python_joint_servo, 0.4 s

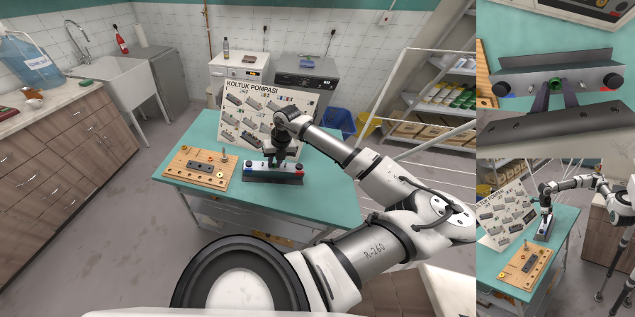R joints 75 93 -88 115 -86 91 34, 664 -137 951, 0 0 -100, 9 -100 0, 25. Torso joints 667. Camera 248 2 1456, 66 1 -75, 2 -100 0
arm.servo_j([1.317, 1.617, -1.529, 2.007, -1.508, 1.590, 0.600])
arm.gripper.move(0.025)
torso.move(0.667)

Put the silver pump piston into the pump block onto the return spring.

arm.servo_j([1.317, 1.627, -1.515, 2.005, -1.493, 1.598, 0.600])
arm.gripper.move(0.035)
